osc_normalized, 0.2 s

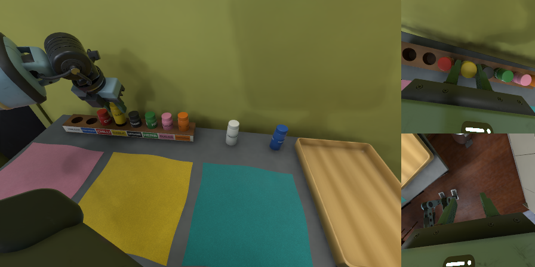R 366 -435 159, 0 0 -100, -1 -100 0, 54. L 501 495 94, 39 16 -91, 38 -92 0, 33. Base. Head 29 43. Camera 215 40 423, 64 35 -68, 48 -88 0

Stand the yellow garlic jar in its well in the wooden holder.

[0.000, 0.000, 0.000, 0.000, 0.000, 0.000, 0.02, -0.002, 0.005, -0.034, 0.000, 0.000, 0.000, 0.50, 0.000, 0.000, 0.000, 0.000, 0.000]
